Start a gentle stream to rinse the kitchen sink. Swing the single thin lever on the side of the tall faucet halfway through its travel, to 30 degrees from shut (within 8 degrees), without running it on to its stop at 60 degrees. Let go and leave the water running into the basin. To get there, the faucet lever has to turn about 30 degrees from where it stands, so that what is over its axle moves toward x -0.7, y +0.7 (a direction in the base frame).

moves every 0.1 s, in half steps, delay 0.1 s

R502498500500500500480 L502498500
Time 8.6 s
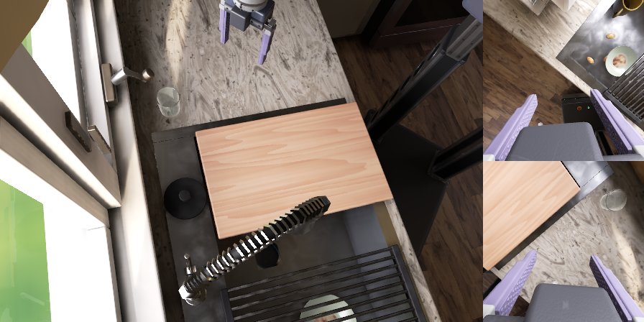C569 R515660372500600500415500552080e540598375 L641660188500600500415500552080e655598209

R497498485496498501500
R490496463491492502500
R483496439485486505500
R478494419478484505500
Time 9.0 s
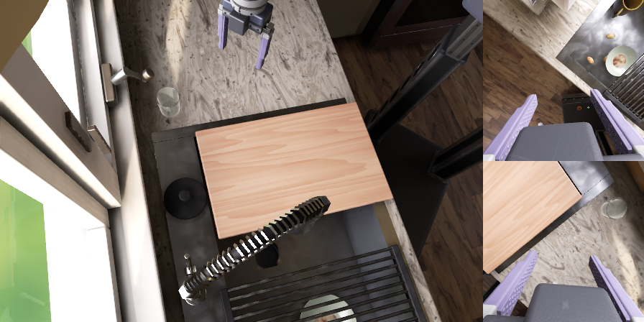C569 R513660367499600496413501549073e539598374 L642660188500600500415500552080e655598209

R473490402474480504500
R472486389472478506500
R473484385470478505500
R477480386472480506500
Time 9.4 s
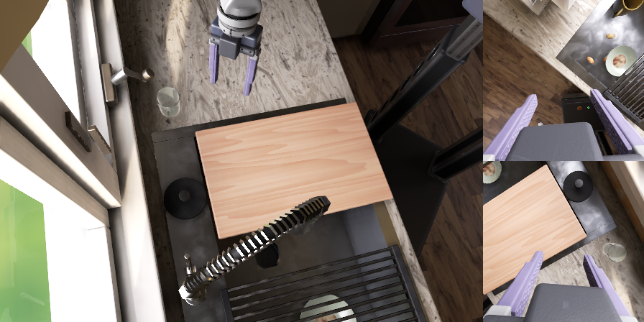C569 R508659346498597477406506535060e535598366 L641660188500600500415500552080e655598209

R477478386472480506500
R479476388472480506500
R477474388474480506500
R478474390476482505500
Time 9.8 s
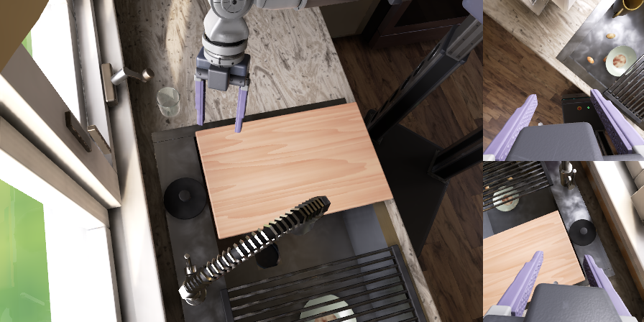C569 R503655323499591459402508519060e529598356 L641660188500600500415500552080e655598209

R476474390478484505500
R477474388478484505500
R474474391481486504500
R471476393483488502500
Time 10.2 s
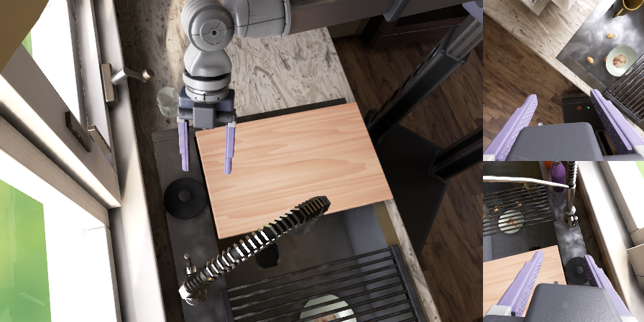C569 R497650299502584445400506506060e521598343 L641660188500600500415500552080e655598209

R471482401487490503500
R472486416491494502500
R476490437
R481492457
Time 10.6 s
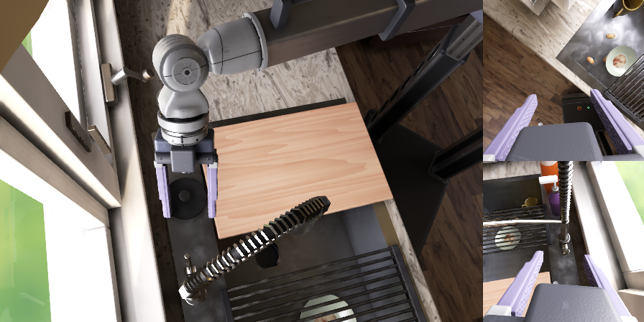C569 R491648280504579439400505500060e513598329 L641660188500600500415500552080e655598209

R491494475498500501500
hold
R502496500
R502496500500500500500
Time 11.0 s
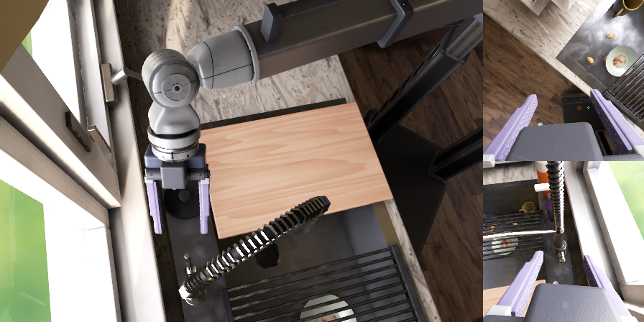C569 R489647275504579438400505500060e510598324 L641660188500600500415500552080e655598209

hold
hold
hold
R503496503
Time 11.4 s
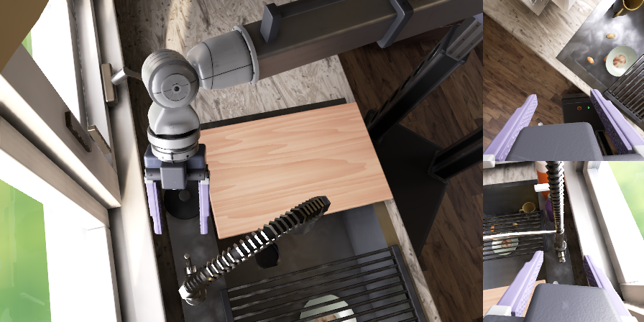C569 R489647275504579438400505500060e510598323 L641660188500600500415500552080e655598209

hold
R503496503
hold
hold
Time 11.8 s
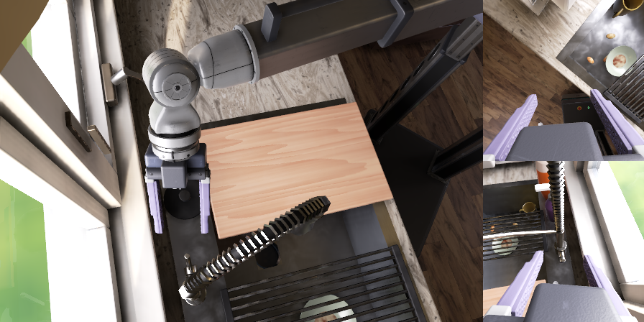C569 R489647275504579438400505500060e510598324 L641660188500600500415500552080e655598209

hold
R502500500 L502500500
R502508500e498510500 L502508500e500510500
R502518500e500522500 L502520500e500522500
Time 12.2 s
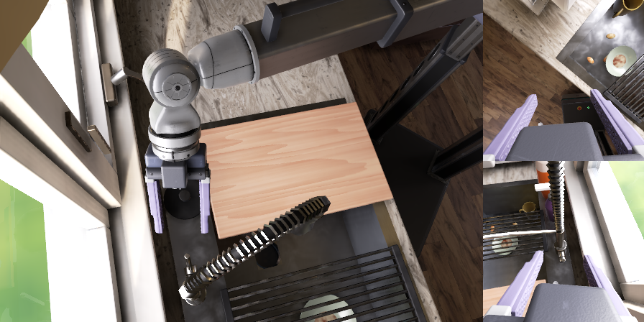C569 R489648275504579439400505500060e510598324 L641661188500600500415500552080e655598209

R502532500e500534502 L502532500e500534500
R502542500e500542498 L502544500e500542500
R504552501e499546496 L502554500e500546500
R504556501e499546494 L502558500e500546500
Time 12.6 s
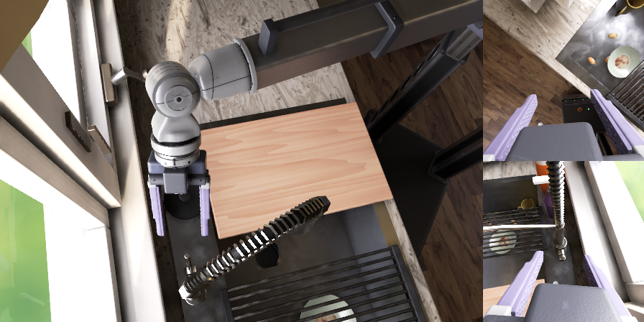C569 R489655275504579439400505500060e510604324 L641668188500600500415500552080e655604209

R502552500e499546496 L502556500e500546500
R501550502e499546498 L502556500e500546500
R501550502e498546500 L502556500e500546500
R501552502e499546498 L501558502e500546500
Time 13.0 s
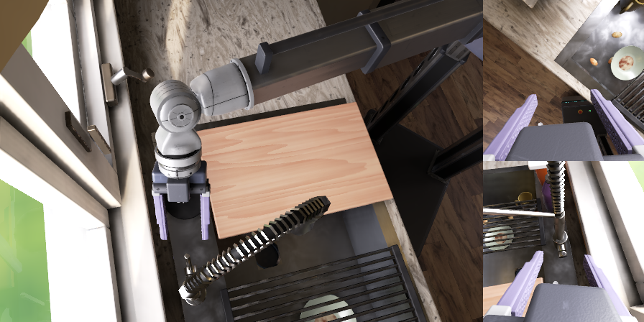C569 R489666275504580440400505500060e510614323 L641678187500600500415500552080e655614209

R502550500e499546498 L501558502e502546500
R502548500e498546500 L502556500e500546500
R502550500e499546498 L502558500e500546500
R502552500e499546498 L504558501e500546500
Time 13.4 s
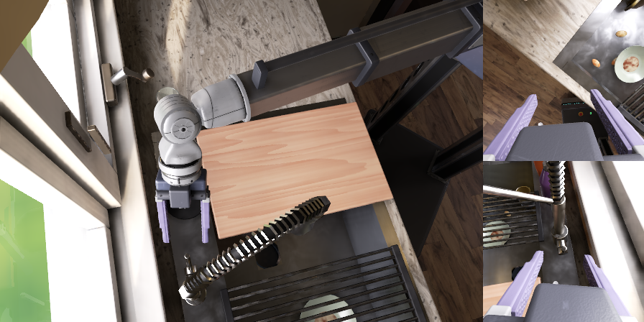C569 R489676275504580440400505500060e510624323 L641688188500600500415500552080e655624209

R502550500e499546498 L502558500e502546500
R502550500e500546500 L502558500e500546500
R502548500e500546500 L502556500e500546500
R502548500e500546500 L502556500e500546500
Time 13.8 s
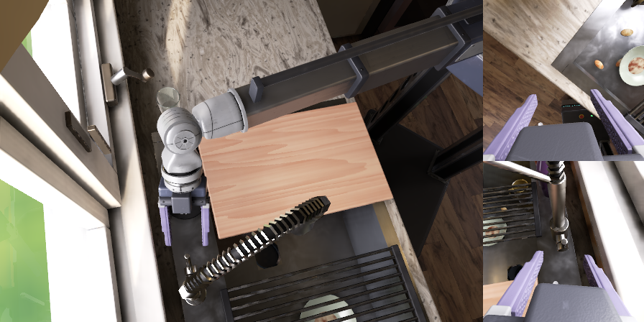C569 R489686275504580440400505500060e510634323 L641698188500600500415500552080e655634209

R501544502e499546504 L502550500e500546500
R501534502e499542506 L502540500e500542500
R502520500e499528504 L502526500e500528500
hold
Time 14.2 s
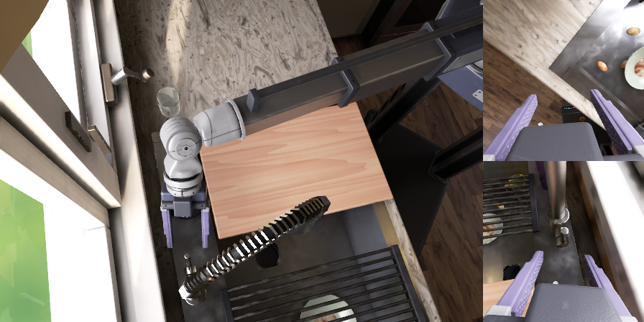C569 R489694275504579439400505500060e510644324 L641708187500600500415500552080e655644209

R504496501
hold
hold
hold
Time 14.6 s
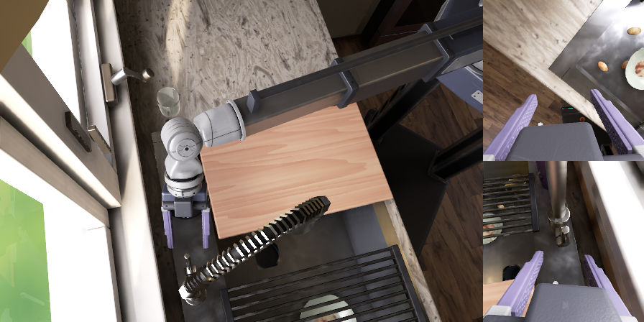C569 R489695275504579438400505500060e510645324 L641708187500600500415500552080e655645209

R503496486500500500460
R504496472498500500460
R504494464498500500460
R504494464498500500460
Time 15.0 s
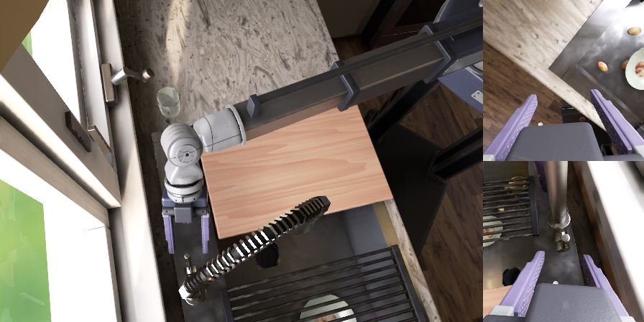C569 R490694272504578438400505500052e510645322 L641708187500600500415500552080e655645209

R504496466498500501460
R504496474500500502461
R504496484
R502496490
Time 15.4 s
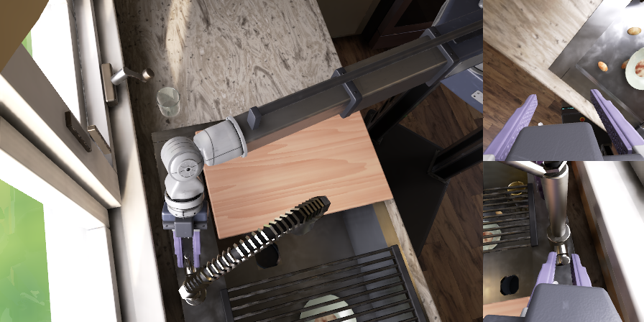C569 R490694265504578438400505500016e510645316 L641708187500600500415500552080e655645209

hold
R505496497
R507496497499496506500 L502498500
R511496498499494514500
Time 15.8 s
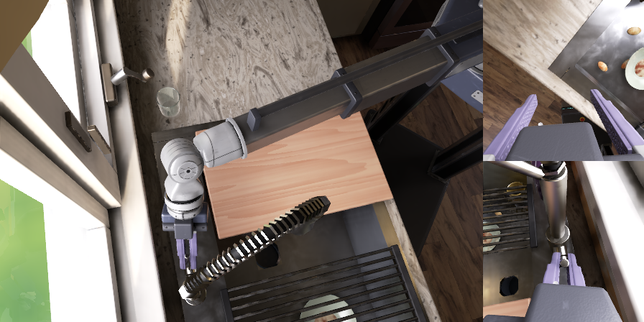C569 R490694265504578438400505500009e510645315 L641708188500600500415500552080e655645209

R515496499501490523500
R518498500502486529500
R518498500505482532500
R518500500505480530500
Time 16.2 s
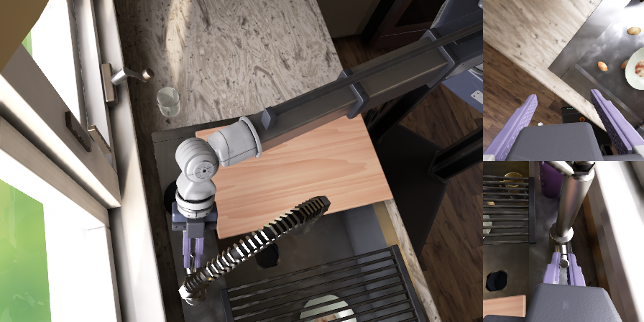C569 R492694266495578438401488493010e517645316 L641708188500600500415500552080e654645209

R516500500508480528500
R516500502508480528500
R516500500510478529500
R515500499510476527500
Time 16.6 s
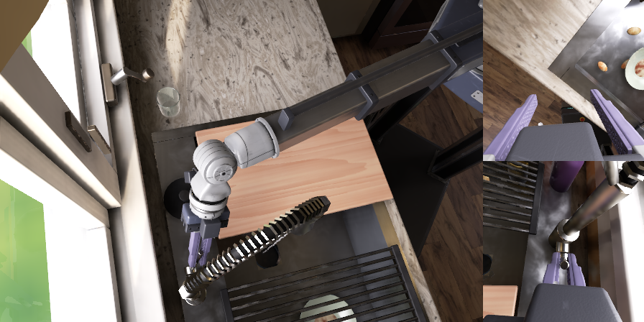C569 R494695267487579440407469479010e524645316 L641708188500600500415500552080e654645209

R515500499511476525500
R515502499511476525500
R513502499511474523500
R513502499511474523500
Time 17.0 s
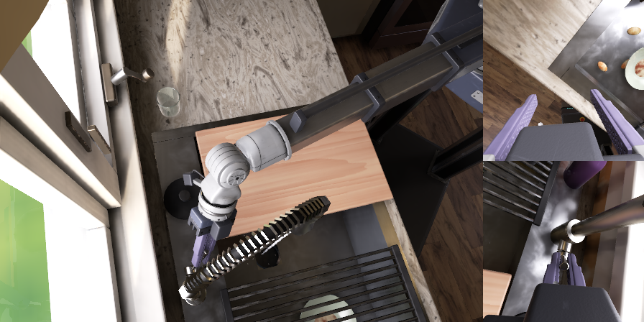C569 R496696267481580444420454462010e529645315 L641708188500600500415500552080e654645209

R513502499512476519500
R511500498509480516500
R511500498507486512500
R509500498504490507500
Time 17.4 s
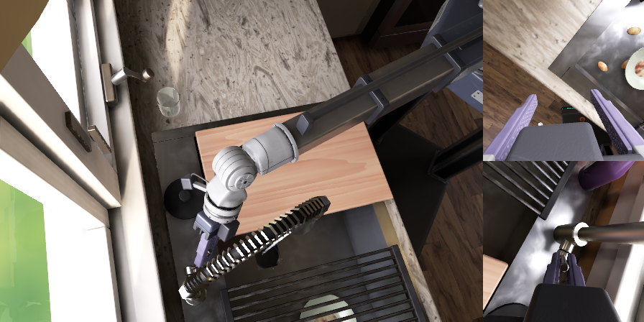C569 R497696267478581446433447447009e532645314 L641708188500600500415500552080e654645209

hold
R507498497502496500500
hold
hold
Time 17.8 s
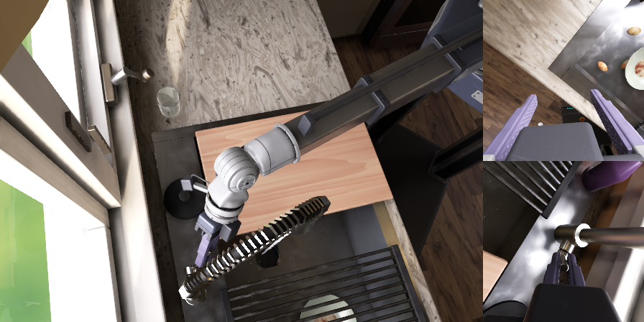C569 R497697267478582447436446445009e533645313 L641708188500600500415500552080e654645209

R506498499500498498540
R506498499500498498540
R504498501500498498540
R501498502500500500540
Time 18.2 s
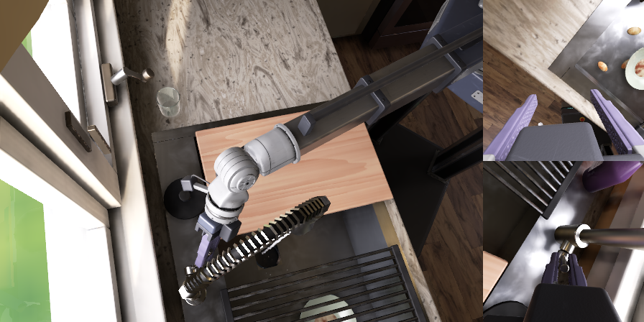C569 R497697267478582447436447444017e533645313 L641708188500600500415500552080e654645209

R499498506500500500540
R498498508500500500540 L502498500
R492498517500502498540
R485496527499506498500
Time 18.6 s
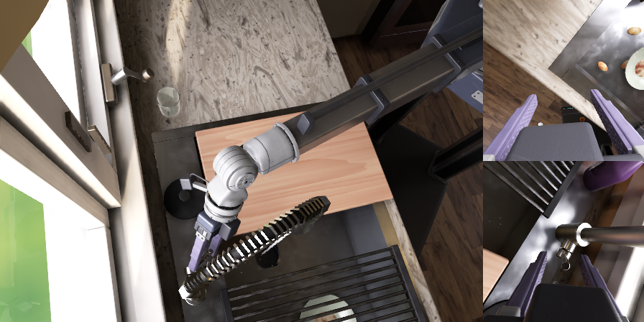C569 R496697268478582447436447444053e532645314 L641708187500600500415500552080e655645209

R481496549496512493500
R482496568494518488500
R489498582493524484500
R499498586494528482500 L501498502
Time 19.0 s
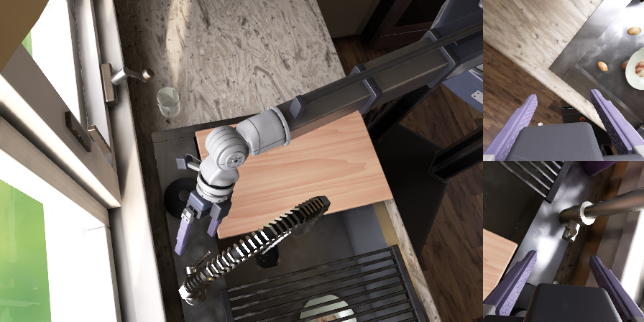C569 R492697279478582447428450453079e529645322 L641708187500600500415500552080e655645209

R505498583494526482500
R511498576493522486500
R513498560496516489500
R513498542497512493500
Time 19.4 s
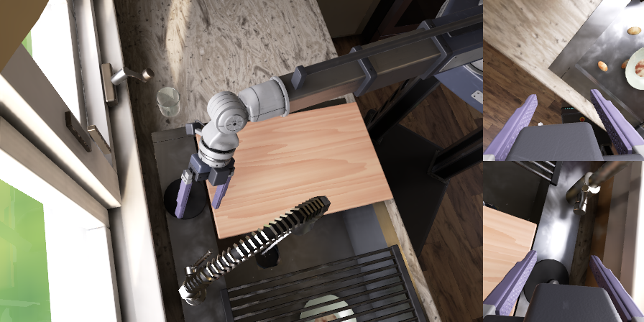C569 R494697296478582447415457469079e530645337 L641708188500600500415500552080e655645209

R507496522
hold
hold
hold
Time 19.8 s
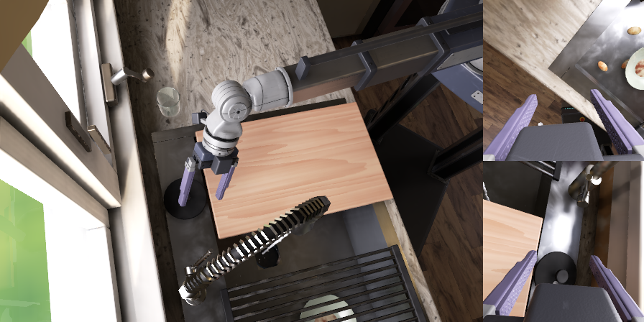C569 R495697300478582447413459472079e532645342 L641708188500600500415500552080e655645209

hold
hold
hold
hold
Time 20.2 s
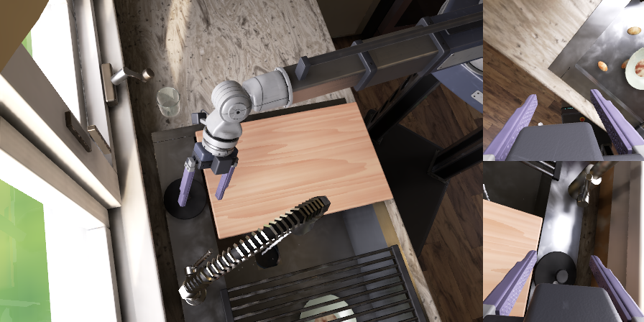C569 R495697300478582447413459472079e532645342 L641708188500600500415500552080e655645209

hold
hold
hold
hold
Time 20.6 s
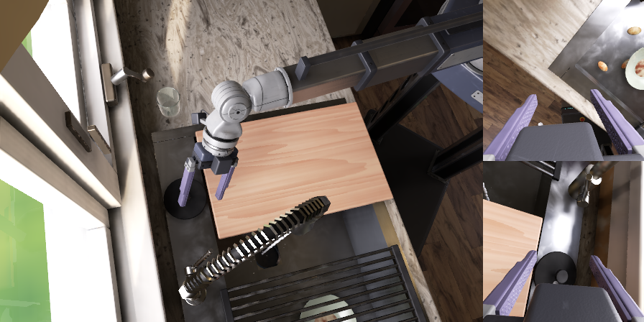C569 R495697300478582447413459472079e532645342 L641708188500600500415500552080e655645209

hold
hold
hold
hold
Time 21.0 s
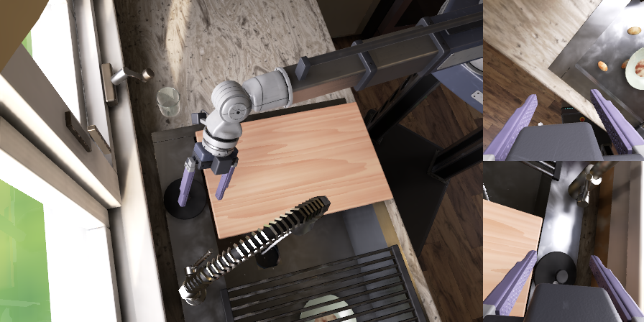C569 R495697300478582447413459472079e532645342 L641708188500600500415500552080e655645209

hold
hold
hold
hold
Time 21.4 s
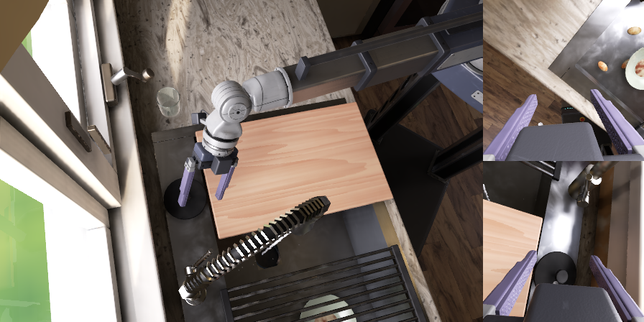C569 R495697300478582447413459472079e532645342 L641708188500600500415500552080e655645209

done
